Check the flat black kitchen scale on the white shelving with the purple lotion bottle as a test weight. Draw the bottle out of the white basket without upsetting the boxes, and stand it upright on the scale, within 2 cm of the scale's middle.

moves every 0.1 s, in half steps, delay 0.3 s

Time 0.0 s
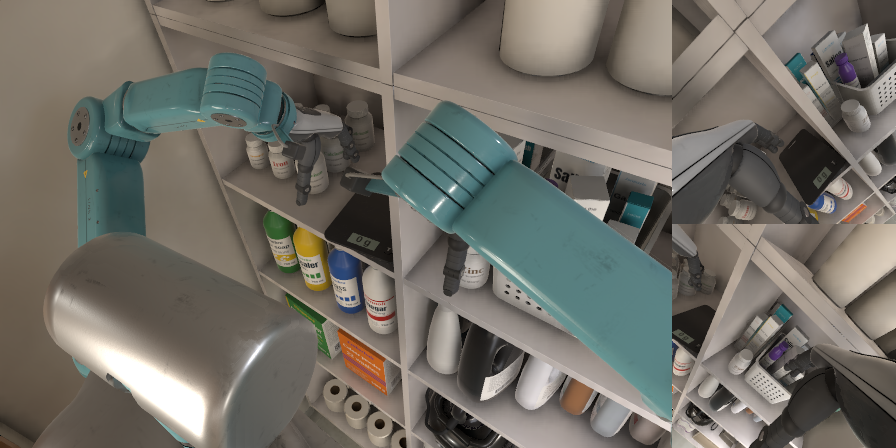C546 R525601338500600500564500577096t515488623i521606624m504606625e551576264 L480615392500600500436500423096t515512623i521394624m504394625e401592400

hold
R500504507500498496500t500506501i500494501m500494500 L492496503
R499510517500496488500t500511501i500489501m500488500 L478490507
R497518530499492479500t500511501i500488501m500488500 L462482512501498502500
R497522540500488469500t500512500i500488500m500488500 L448476518499498503500
R498526546499486465500t500512500i500489500m500488500 L442472520500498504500
R498526546499484465500t500512500i500489500m500488500 L439472519500496504500
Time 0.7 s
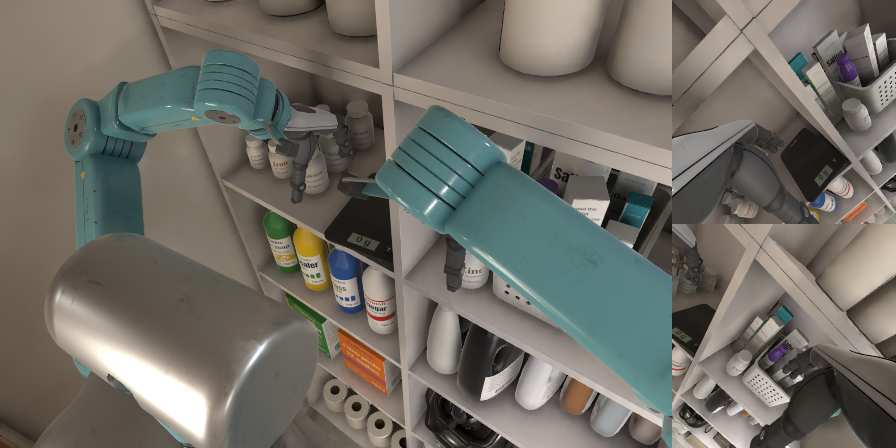C546 R525603341508600500562495578083t515498624i521595626m504596625e550576266 L476613393500600500436500423096t515512623i521394624m504394625e398592400

R501526544500484467500t500513500i500489500m500488500 L441474518
R502526541500484467500t500511500i500489500m500489500 L440474516499496503500e458502489
R503526538498484466500t500510499i500494499m500497499 L446476515500496504500e456496483
R503526538498482466500t500499500i500498500m500498500 L454480512499496503500e466494483
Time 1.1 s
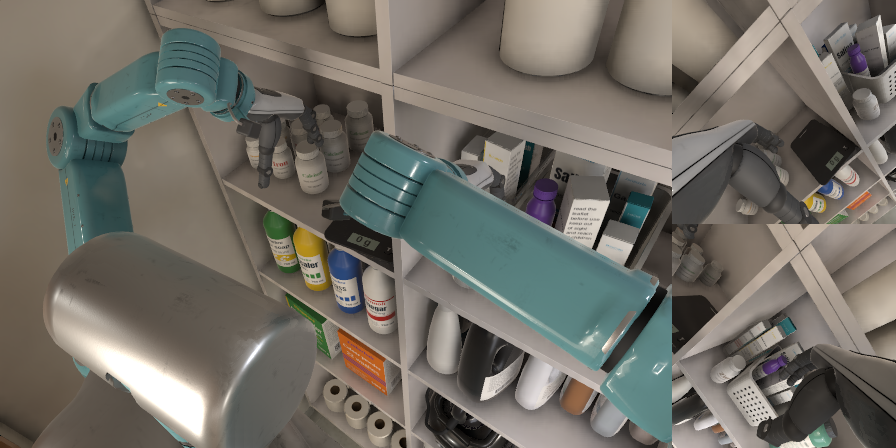C546 R526608350532595502550482585056t515511624i521582626m504582625e547574274 L464607397498600500438499422096t515512623i521394624m504394625e389594399

R504524537498482466500t500502500i500499500m500498500 L466486510499496503500
R508524535496482467500t501510499i500491499m500495500 L475490506
R510524531497482469500t502527494i499481496m500490498 L488496503
R511522529495482470500t500503500i500497500m500498500
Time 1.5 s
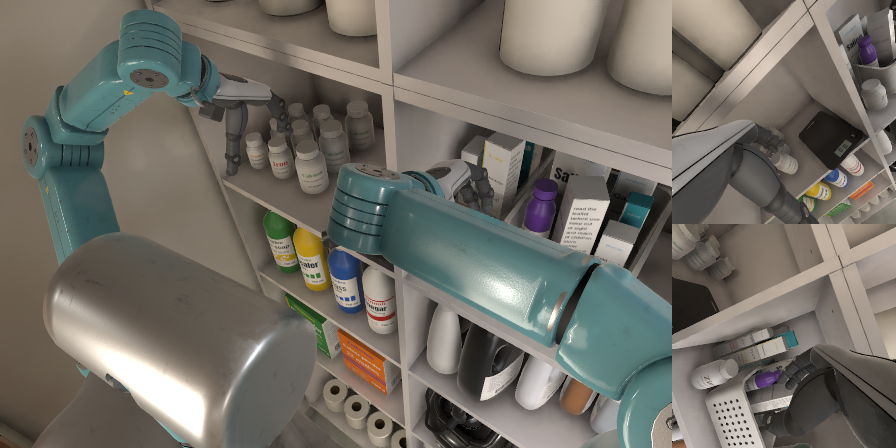C546 R527613359554584505534473590045t515517624i521576625m504577625e544574281 L454603400496600500440497420096t515512623i521394624m504394625e382594397

R511520529494482468500t499492501i500507501m500502500
R511520526494480468500
R513518525493480469500 L498500501
R515516524493480469500
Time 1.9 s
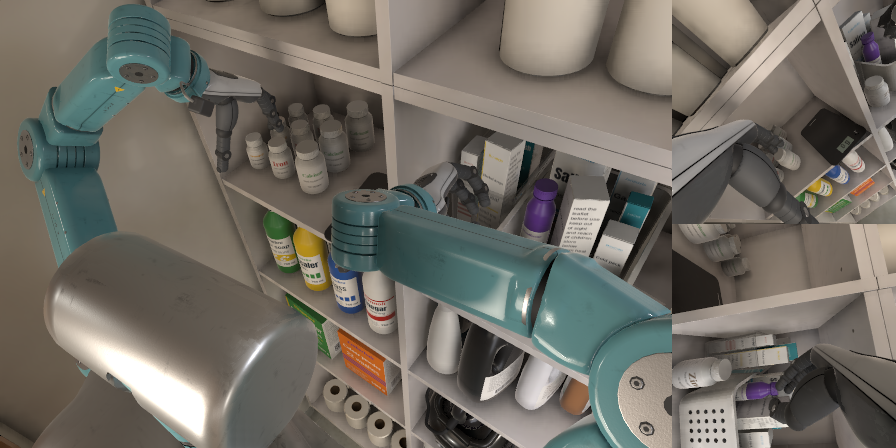C546 R530617365570570510516471594027t516528623i521568625m504572625e542575285 L452603400495600500440497420096t515512623i521394624m504394625e381594396

R515516521491480470500
R516516518491480470500
R518514517489478471500
R519512516489478471500
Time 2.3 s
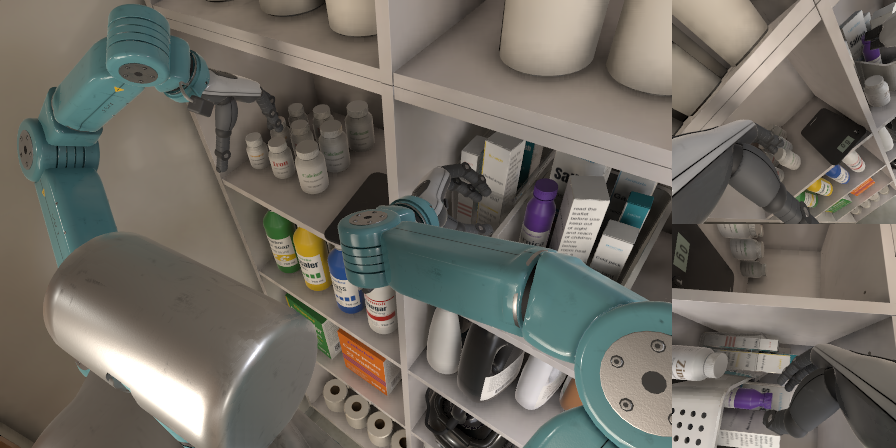C546 R534620370582554517496475597040t515520624i521574625m504575625e543576287 L452603400495600500440497420096t515512623i521394624m504394625e381594396

R521510515488478472500
R523510514488480472500
R525510513486480473500e509502485
R527508514486478473500e512502481
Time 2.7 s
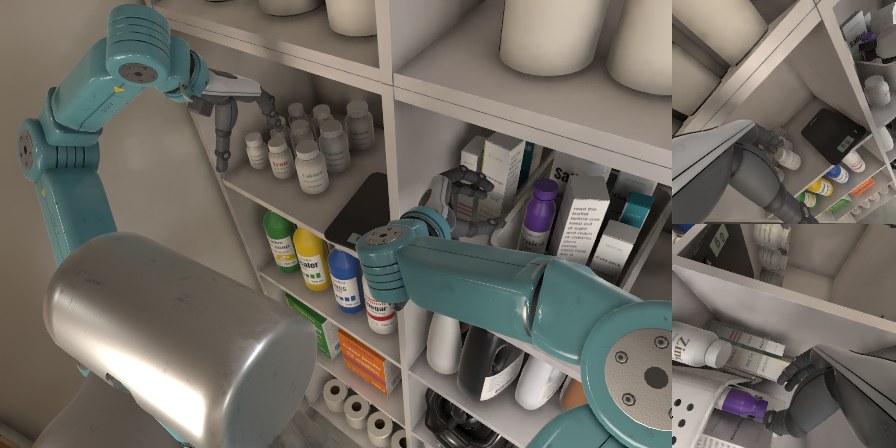C546 R538622374588538527476486596040t515520624i521574625m504575625e545577287 L452603400495600500440497420096t515512623i521394624m504394625e381594396

R529506513487480475500
R530506510490484480500
R521506508493490488500 L502500499
hold
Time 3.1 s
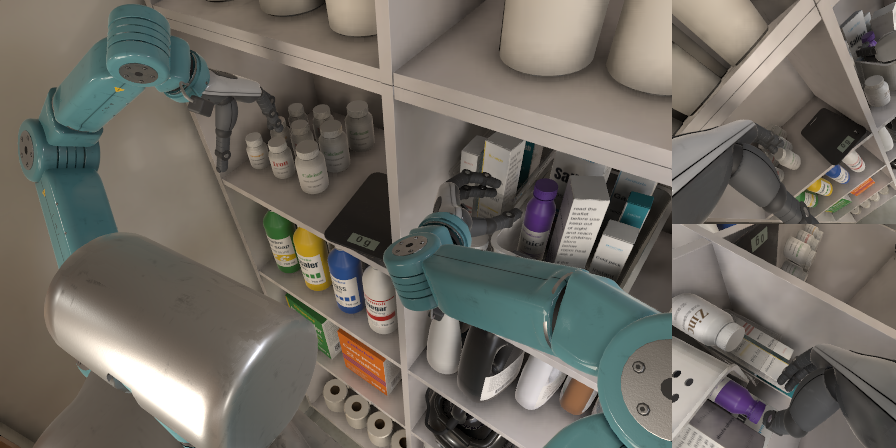C546 R543623378590524537461502592040t515520624i521574625m504575625e547578284 L452603400495600500440497420096t515512623i521394624m504394625e381594396

R501500502
hold
hold
R518504506
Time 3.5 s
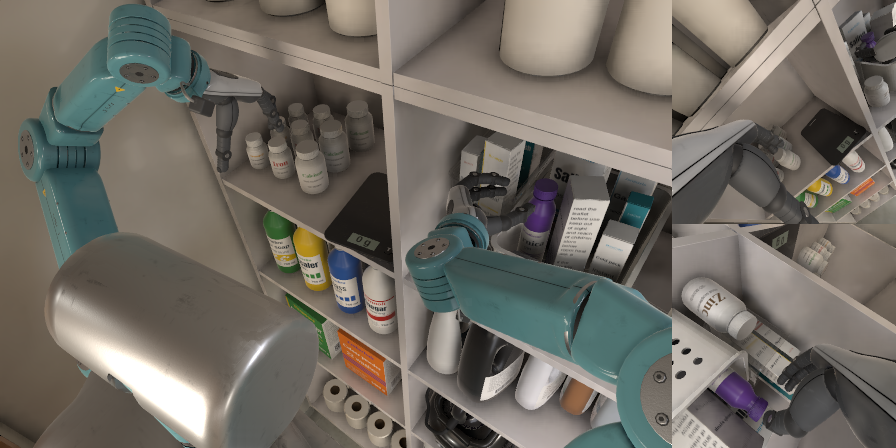C546 R546624379589521540458507590040t515520624i521574625m504575625e549579282 L452603400495600500440497420096t515512623i521394624m504394625e381594396

R533510512
R542512518
R540510520
R536508515
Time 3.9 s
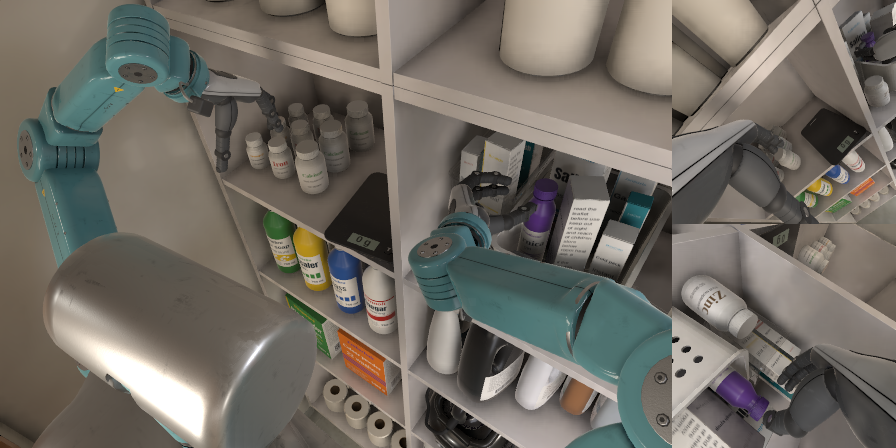C546 R549624380589521540458507590040t515520624i521574625m504575625e550580282 L452603400495600500440497420096t515512623i521394624m504394625e381594396

R528508511
R519504507500498500500
R511502507
hold
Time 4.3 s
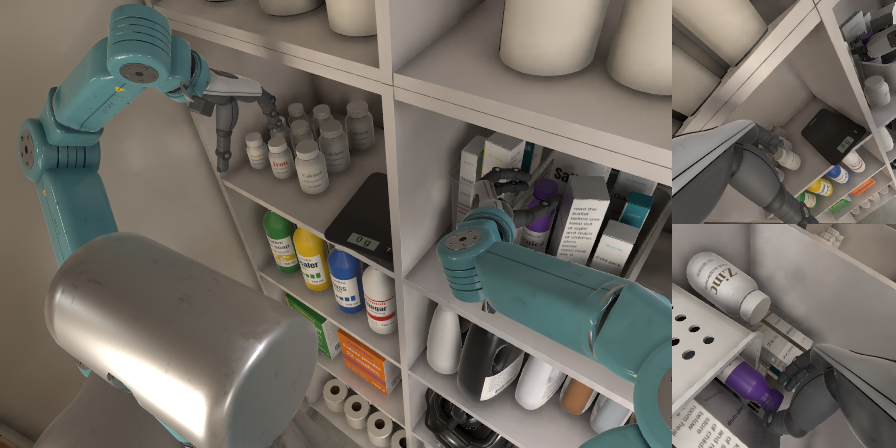C546 R557626383589521540458507590040t515520624i521574625m504575625e553583283 L452603400495600500440497420096t515512623i521394624m504394625e381594396

R503502501
R500500500
hold
R500500500
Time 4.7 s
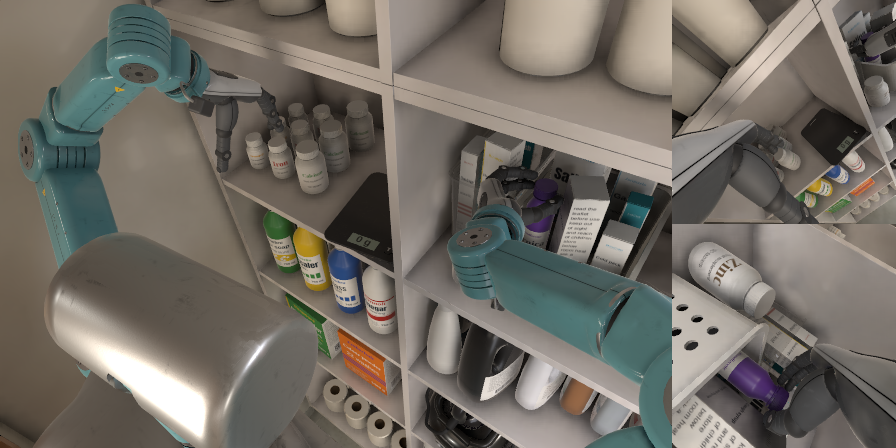C546 R558627384589521541457507590040t515520624i521574625m504575625e554584282 L452603400495600500440497420096t515512623i521394624m504394625e381594396

Rt500505500i500495500m500495500
Rt500511500i500490500m500490500
Rt500504500i500498500m500500501
Rt501513497i500493498m500497499
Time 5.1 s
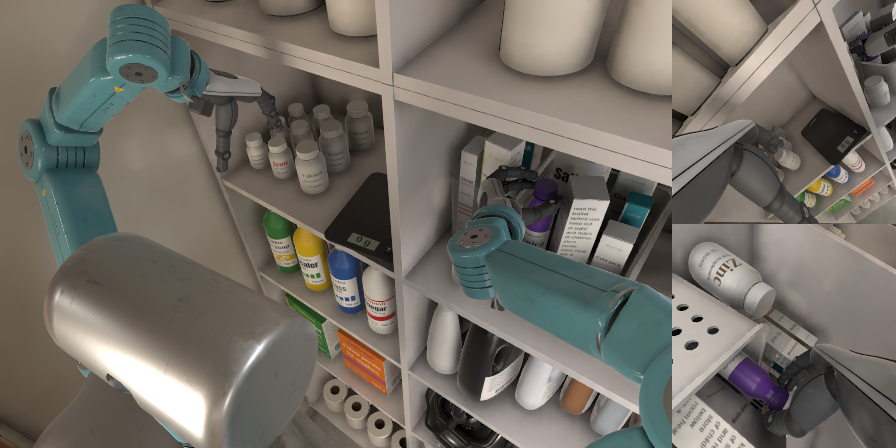C546 R558627384589521541457507590039t515520624i521574625m504574625e554584282 L452603400495600500440497420096t515512623i521394624m504394625e381594396

Rt502522493i500487496m500495498
Rt503525491i499483495m500491497
R500492500t503523492i499483495
R500480500t503524491i499482494m500491497
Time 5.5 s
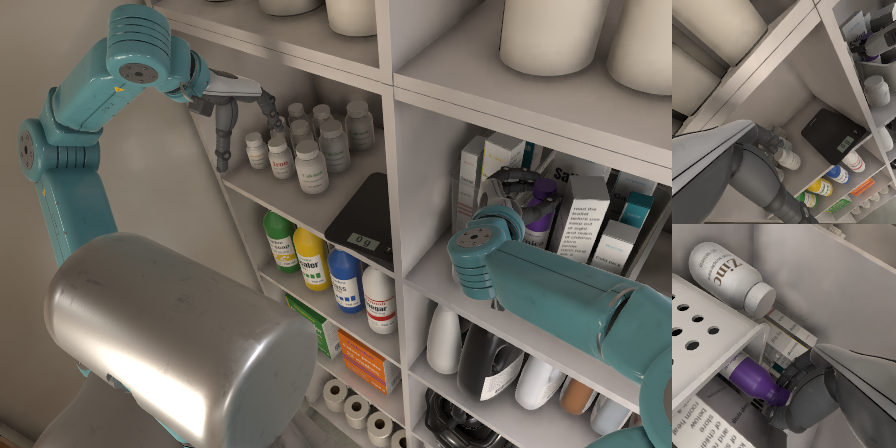C546 R558627384589521541457507590027t515528623i521569625m504569625e554584282 L452603400495600500440497420096t515512623i521394624m504394625e381594396

R499460498t503525491i499481494m501490497
R496444498t503526491
R492432491503500498500
R487428480506502499500
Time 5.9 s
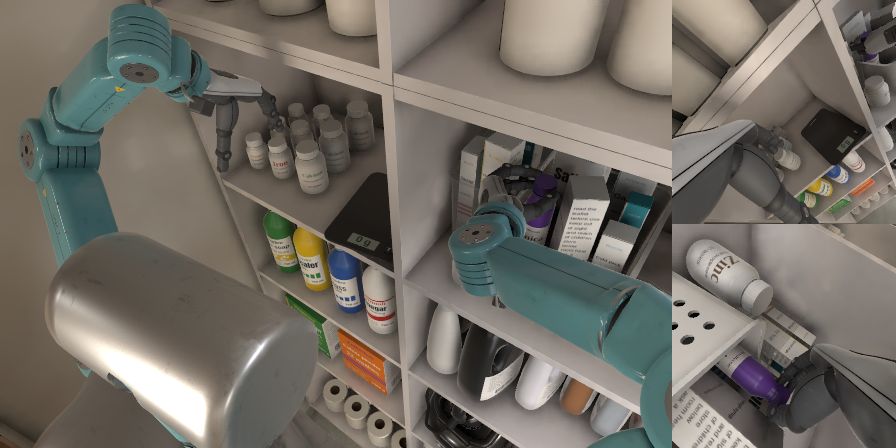C546 R559623384589521541457507590024t516529623i522568625m504569625e553582281 L452603400495600500440497420096t515512623i521394624m504394625e381594396

R482432467508502497500
R480434461508502495500
R476436458510500494500
R470438460511500495500
